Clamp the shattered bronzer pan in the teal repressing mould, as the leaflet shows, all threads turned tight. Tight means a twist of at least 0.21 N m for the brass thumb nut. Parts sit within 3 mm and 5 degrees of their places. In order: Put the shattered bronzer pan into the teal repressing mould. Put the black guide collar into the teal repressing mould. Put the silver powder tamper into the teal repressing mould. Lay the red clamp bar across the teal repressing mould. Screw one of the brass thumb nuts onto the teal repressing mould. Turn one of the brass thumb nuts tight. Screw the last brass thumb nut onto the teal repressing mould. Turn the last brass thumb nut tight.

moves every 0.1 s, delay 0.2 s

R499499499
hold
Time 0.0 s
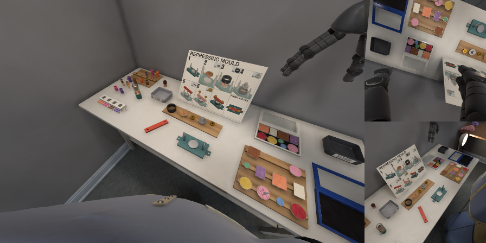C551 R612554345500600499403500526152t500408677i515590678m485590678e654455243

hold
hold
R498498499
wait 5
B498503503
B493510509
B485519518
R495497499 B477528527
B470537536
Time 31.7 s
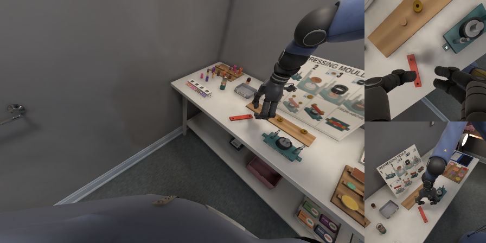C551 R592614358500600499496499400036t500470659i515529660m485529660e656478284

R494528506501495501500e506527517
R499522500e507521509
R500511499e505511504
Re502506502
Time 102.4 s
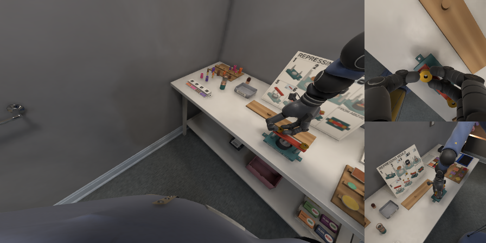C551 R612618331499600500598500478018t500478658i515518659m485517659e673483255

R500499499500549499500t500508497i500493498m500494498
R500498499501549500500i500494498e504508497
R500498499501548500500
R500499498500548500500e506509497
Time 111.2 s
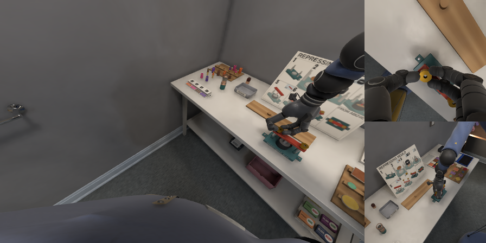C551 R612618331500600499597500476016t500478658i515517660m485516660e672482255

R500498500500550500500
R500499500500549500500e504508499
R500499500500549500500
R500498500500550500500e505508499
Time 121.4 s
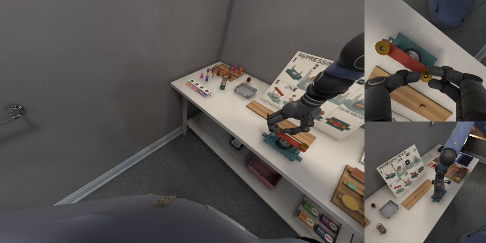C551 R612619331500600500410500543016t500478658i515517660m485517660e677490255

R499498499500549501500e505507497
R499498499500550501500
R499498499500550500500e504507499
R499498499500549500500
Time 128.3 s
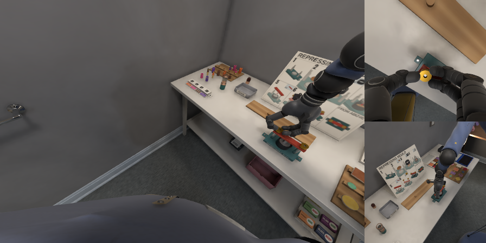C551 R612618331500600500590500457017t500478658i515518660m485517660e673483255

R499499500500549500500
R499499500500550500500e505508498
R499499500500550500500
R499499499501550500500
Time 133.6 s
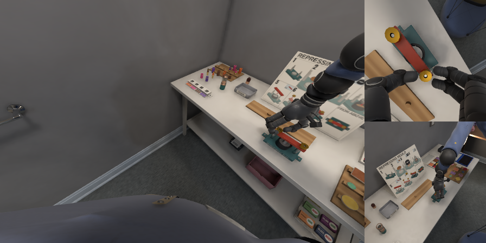C551 R612619331500600500400500494030t500473659i515526660m485525660e677489254

R498498500500451500500
R498499500500451500500
R499499500500451499500e499499500
R498499500500451499500
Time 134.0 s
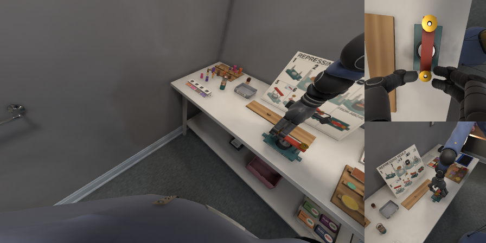C551 R612619331500600500428500431030t500473659i515526660m485525660e676488254

R498499499500451500500
R499498499500451500500e500499499
R499498499500451500500
R498498500500451499500e500500500
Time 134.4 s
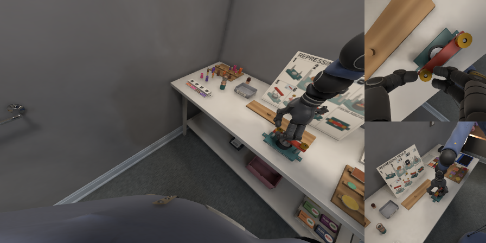C551 R612619331500600500491500400030t500473659i515526660m485525660e674485255

R498498500500451499500
R498499499500451500500
R499498499500451500500e500498498
R499499499500451500500
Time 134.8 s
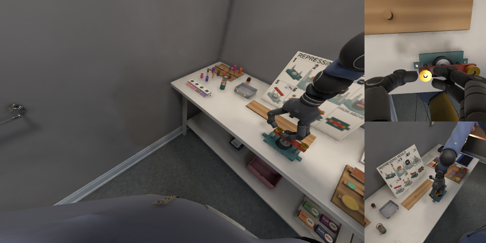C551 R612618331500600500558500419030t500473659i515526660m485525660e674484255

R499499499500451499500e500499500
R499499499500465499500
R499498499500484500500
hold
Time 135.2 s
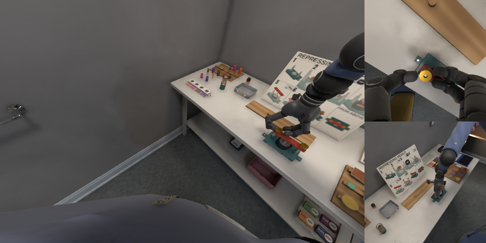C551 R612619331500600500597500476030t500473659i515526660m485525660e672482255

hold
R498499500t500502500i500498500m500498500
Rt500506500i500495500m500495500
Ri500495500m500495500
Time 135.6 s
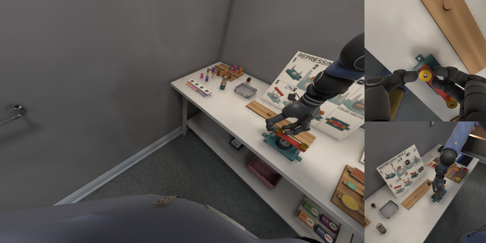C551 R612619331500600500600500490030t500473659i515526660m485525660e672482255

Ri500495500m500495500
Rt500498500i500494500m500495500
R499499499500501500500i500495500m500495500
R499499499500504500500t500499499i500499499m500499499
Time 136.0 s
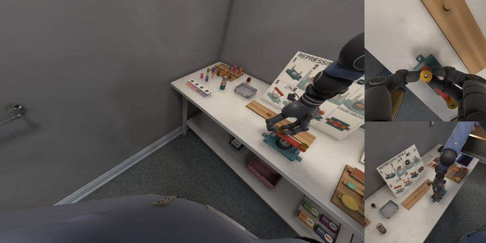C551 R612619331500600500599500490021t500478659i515521660m485521660e672482255

R499499499500510500500t500506497i500496497m500496497
R498498500500524500500t500511494i500492495m500493495
R498498500500539500500t500511495m500492496e504507499
R499498500500547500500
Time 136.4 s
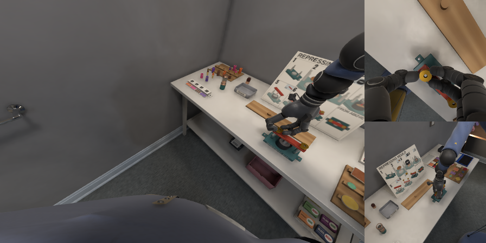C551 R612619331500600500599500483019t500476658i515518660m485518660e672482255

R499498499500549500500t500510495i500490495m500491496
R499498499500549500500t500511494i500489494m500490495e505507499
R499498499500549500500t500512494i500488494m500489495
R499498499501549500500t500513494i500487494m500488495e505508497
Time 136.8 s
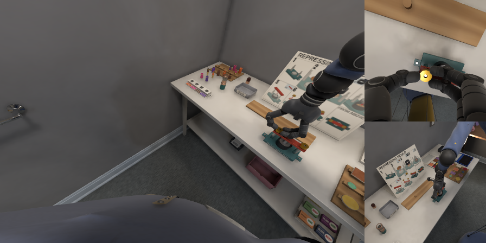C551 R612619331500600499571500429017t500478658i515518660m485518660e673483255

R499498499501549500500
R499499499500548500500e505509498
R499499500500549500500
R499499499500549500500
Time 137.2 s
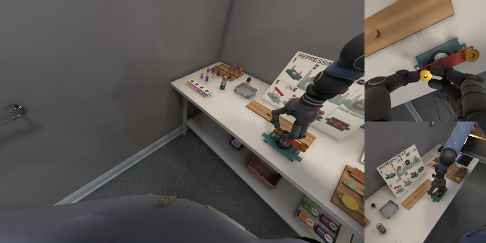C551 R612619331500600500507500400017t500478658i515518660m485517660e674485255

R499499499501549500500e505508497
R500499499501549500500
R499499499500549500500e505508498
R499499499500548500500
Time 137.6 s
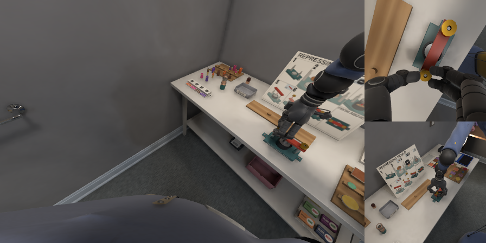C551 R612619331499600500441500419017t500478658i515518661m485517660e675487254

R499499499500549500500
R499499498500549499500e504506500
R499499498500549499500
R499499498500549500500
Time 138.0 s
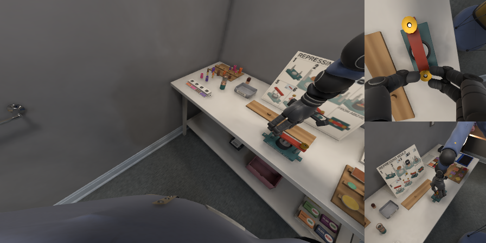C551 R612618331499600500401499486017t500478658i515518661m485517661e676489254

R499499498500548500500e504507498
R499500498500546500500
R498500498500542500500i500487493m500487493
R498500499500537500500e503505500
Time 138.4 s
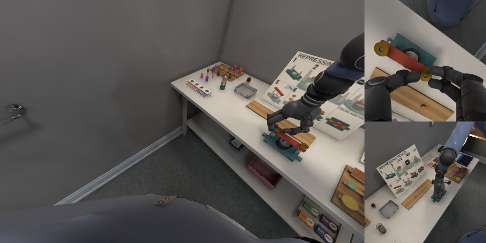C551 R612619331500600500411500545017t500479658i515518661m485517661e677490254

R499500499500533500500
R499499499500527500500
R500499499500521500500
R500499500500512500500
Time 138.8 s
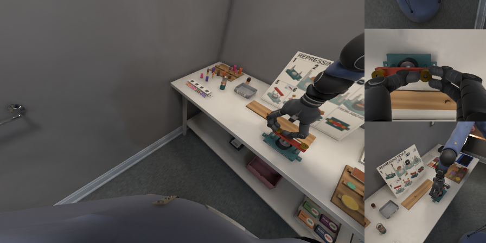C551 R612619331500600500447500585016t500479658i515516661m485519661e678491254

hold
hold
R499499499500500500500i500490493m500485491
hold
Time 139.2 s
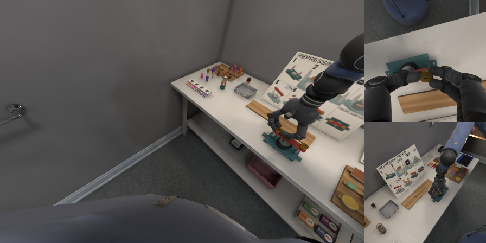C551 R612619330500600500464500593016t500479658i515515661m485519661e678491254

hold
hold
R499498499500500500500
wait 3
Rt500511495m500485492
R500499499500501500500t500506498i500495497m500492497
R500499500500502500500t500499500i500501500m500500501
Rt500498500i500502500m500502500
R500498500t500497500i500503500m500503500
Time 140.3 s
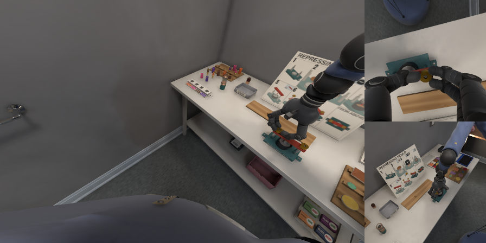C551 R612619330500600500464500593016t500479658i515515661m485519661e678491254

R500489500t500496500i500504500m500504499
R500477499t500491501i500512499m500508499
R499463499t500488501i500517499m500512499
R498455499t500491501i500513500e496485484
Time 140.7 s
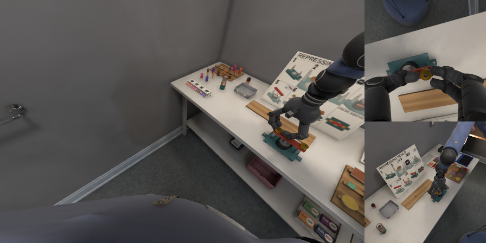C551 R612616330500600500465500594023t500475658i515519661m485523661e677490253

R497455500i500507500e492480485
R498460500m500502500e487472485
R499468500e487475487
R499477499e493486491
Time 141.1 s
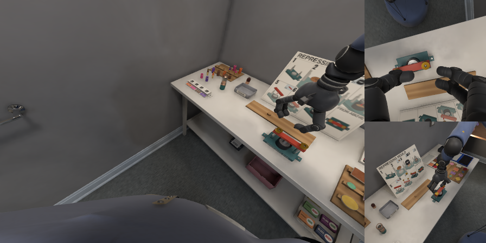C551 R612599331500600501465499594046t500465659i515533660m485533660e675483247

R499488499e499497496
hold
hold
hold
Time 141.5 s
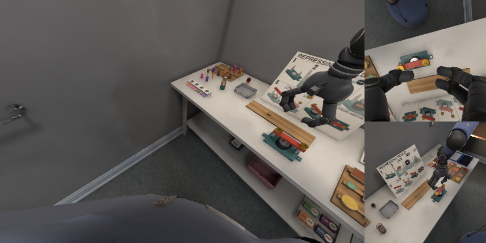C551 R612592331500600500465500594047t500465659i515534660m485533660e671475243

hold
hold
hold
hold
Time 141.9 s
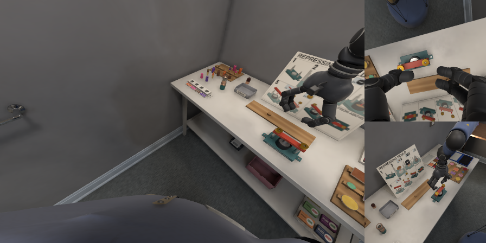C551 R612592331500600500465500594047t500465659i515534660m485533660e671475243

hold
hold
hold
hold
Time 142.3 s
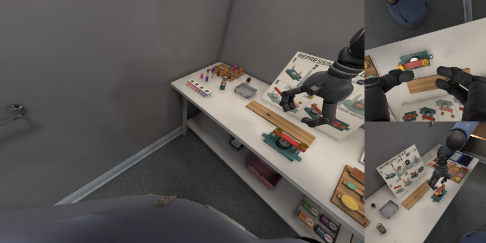C551 R612592331500600500465500594047t500465659i515534660m485533660e671475243

done
